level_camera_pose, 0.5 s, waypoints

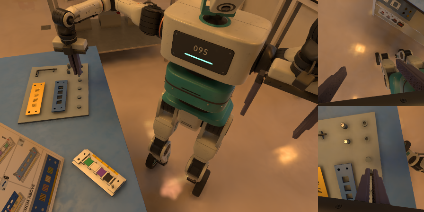R -331 660 791, 0 100 1, 100 0 -6, 7. L 329 430 357, 0 100 0, -86 0 51, 128. Base. Camera 745, 5 74 67, 100 -7 0
R417665448500600501600500494007 L582607339500600500414500551128 B500500500

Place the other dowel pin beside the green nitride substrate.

R428665401500600500600500500000
